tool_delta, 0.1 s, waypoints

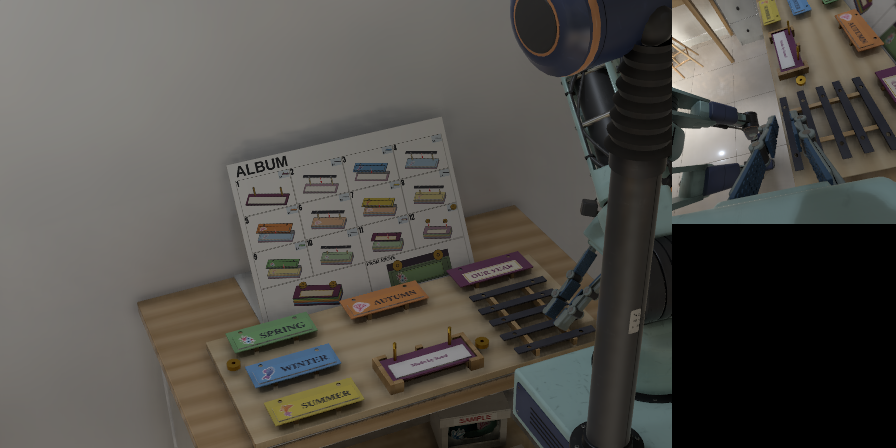R 319 1121 1492, -61 75 -24, -36 0 93, 23. Base. Camera 1214, -3 53 85, 100 5 0

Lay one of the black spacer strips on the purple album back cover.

R497500504 B500500500
